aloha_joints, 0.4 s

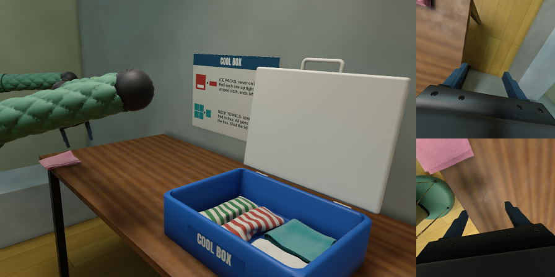R joints 112 46 -102 138 -89 84 18, 542 -119 149, 21 -4 -98, 93 -29 21, 83. L joints 97 57 -89 110 95 -95 49, 731 301 146, 0 0 -100, 7 100 0, 79. Torso joints 527. Camera -76 -1317 525, 74 61 -27, 64 -77 3
[1.687, 0.995, -1.555, 1.920, 1.658, -1.653, 0.855, 0.72, 1.950, 0.802, -1.774, 2.404, -1.562, 1.471, 0.317, 0.75, 0.527]

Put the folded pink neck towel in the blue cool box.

[1.689, 0.995, -1.554, 1.921, 1.659, -1.654, 0.856, 0.72, 1.942, 0.592, -1.782, 2.402, -1.684, 1.474, 0.442, 0.75, 0.526]
